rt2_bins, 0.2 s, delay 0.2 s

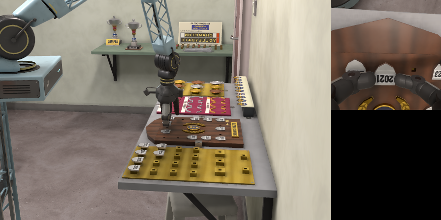R 591 325 39, 1 6 -100, 19 98 6, 29, tips 0 -28 158, 30 102 173, 0 24 161, -30 112 168. Base. Camera 469 -1408 651, 6 95 -30, 100 -7 0

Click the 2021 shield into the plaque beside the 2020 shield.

0 128 128 127 128 128 128 231 128 128 128 128 128 128 128 128 128 128 128 128 128 128 128
